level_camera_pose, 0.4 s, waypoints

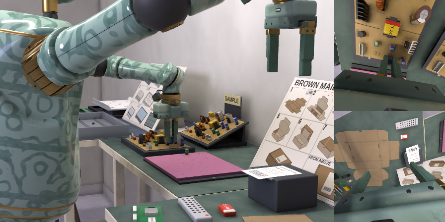R 228 51 938, 0 100 0, -28 0 96, 110. L 14 326 1621, 0 100 0, 93 0 37, 11. Base. Camera 374, 0 14 99, 100 0 0
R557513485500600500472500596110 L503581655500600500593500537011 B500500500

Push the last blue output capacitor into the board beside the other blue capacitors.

L504583655500600501593500537000
